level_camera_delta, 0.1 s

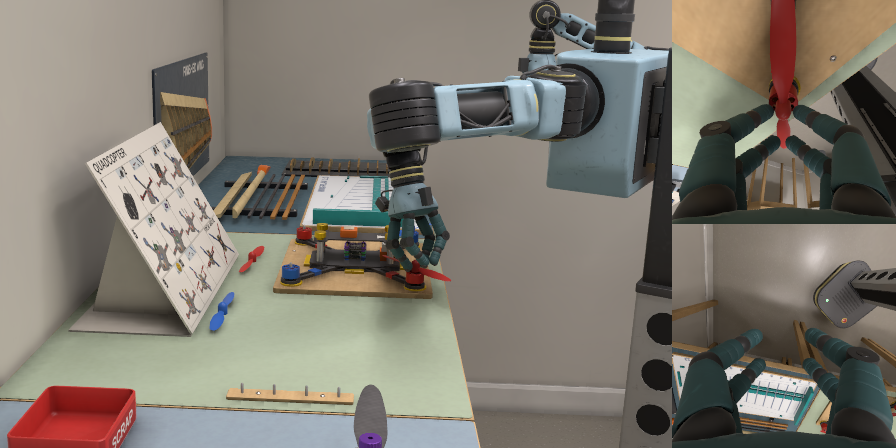R 478 255 2040, 0 100 0, 21 0 -98, 42, tips 19 -29 131, 19 29 131, -19 29 131, -19 -29 131. L 159 445 1443, 20 94 -29, 81 1 59, 19, tips 18 17 131, 19 -18 131, -19 -11 128, -19 10 128. Base. Camera 509, 1 26 97, 100 -2 0

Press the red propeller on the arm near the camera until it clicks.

R500500500t500499501i500500500m500500500r500500500 L500500500500500500501t500500500i500500500m500495501r500508502
